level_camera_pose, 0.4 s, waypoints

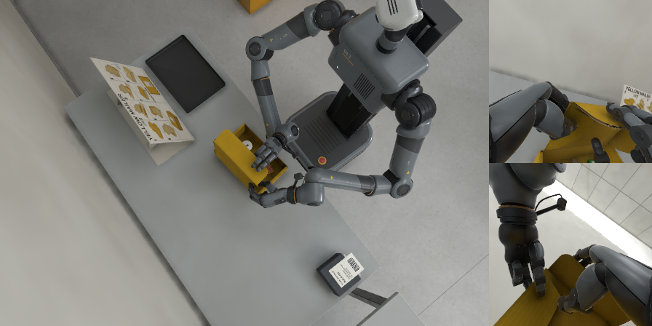R 44 1280 278, -72 8 -69, 2 -99 -14, 60, tips 17 11 123, 28 92 123, 6 84 125, -13 40 67. L 35 1310 220, -63 49 60, 70 3 71, 1, tips 16 -38 123, 24 -56 124, 6 -56 124, -14 -43 56. Base. Camera 1511, 0 97 22, 100 0 0
R511820320428508431502401486060t500500500i500500500m500500500r500500500 L509827305437549560570503571001t500500500i500500500m500500500r500500500 B500500500

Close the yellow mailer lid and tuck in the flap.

R512819320428508431502401486054i499492501m500497499 L509828305436549559569503572000t501482493i500510496m500511495r500501500
